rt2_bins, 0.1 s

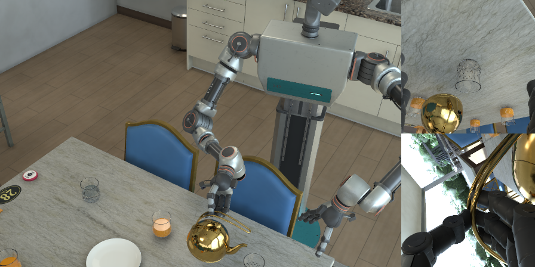R 747 -152 265, 97 3 -22, -22 38 -90, 0, tips 0 -1 142, 23 12 147, 0 7 146, -23 12 143. L 663 185 193, 19 -39 -90, 90 44 0, 126, tips 0 76 145, 23 -74 147, 0 -74 147, -23 -74 147. Base. Camera 1875 194 1490, -75 -26 -61, -34 94 2

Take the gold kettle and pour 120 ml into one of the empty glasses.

0 128 132 128 121 129 128 255 128 128 128 128 128 128 128 128 128 128 128 128 128 128 128 128 128 128 0 128 128 128 128 128 128 128 128 128 128 128 128 128 128 128
